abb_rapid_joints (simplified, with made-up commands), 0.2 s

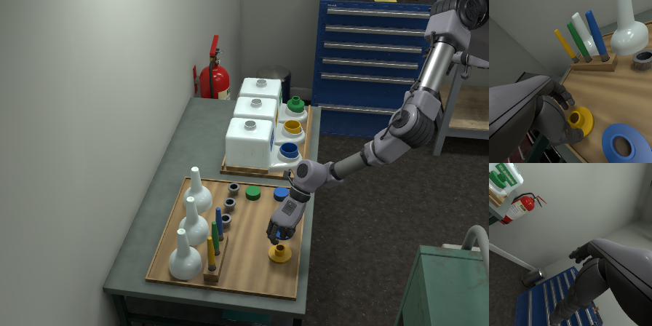R joints -47 33 135 137 30 -135, 309 -300 235, 56 -32 -77, 83 26 49, 96, tips 15 -12 123, 26 105 124, 5 106 125, -16 106 122, -40 102 103. L joints -32 49 66 12 -44 108, 148 754 85, 0 0 -100, 8 -100 1, 47, tips 15 -15 125, 23 -78 125, 5 -78 125, -11 -40 66, -27 -38 59. Torso joints 695. Base. Camera -584 1511 1234, 59 -50 -63, -65 -76 -1
T_ROB_R: MoveAbsJ [-47.4,32.5,135.2,137.3,30.2,-135.0], v10, fine, tool0;
T_ROB_R: g_MoveTo 96.0;
T_ROB_R: Set_thumb [15.0,-12.1,123.1];
T_ROB_R: Set_index [25.9,105.4,124.4];
T_ROB_R: Set_middle [5.0,106.3,125.3];
T_ROB_R: Set_ring [-16.1,106.2,121.7];
T_ROB_R: Set_little [-39.7,102.0,103.2];
T_ROB_L: MoveAbsJ [-31.9,49.5,66.3,12.4,-44.1,108.4], v10, fine, tool0;
T_ROB_L: g_MoveTo 47.3;
T_ROB_L: Set_thumb [14.7,-15.5,124.7];
T_ROB_L: Set_index [23.3,-77.9,125.4];
T_ROB_L: Set_middle [5.0,-77.7,125.1];
T_ROB_L: Set_ring [-11.3,-40.2,66.0];
T_ROB_L: Set_little [-27.0,-37.5,59.3];
Set_torso [694.8];
Set_base [0.0,0.0,0.0];

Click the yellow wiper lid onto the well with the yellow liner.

T_ROB_R: MoveAbsJ [-47.4,32.5,135.2,137.3,30.2,-135.1], v10, fine, tool0;
T_ROB_R: Set_thumb [15.0,-12.0,123.1];
T_ROB_R: Set_ring [-16.1,106.2,121.8];
T_ROB_L: MoveAbsJ [-31.3,49.6,62.2,13.6,-40.9,106.8], v150, fine, tool0;
T_ROB_L: g_MoveTo 47.4;
T_ROB_L: Set_thumb [14.8,-14.9,124.7];
T_ROB_L: Set_index [23.1,-78.1,125.5];
T_ROB_L: Set_middle [5.0,-77.5,125.1];
T_ROB_L: Set_ring [-11.5,-40.2,66.1];
T_ROB_L: Set_little [-27.2,-37.6,59.0];
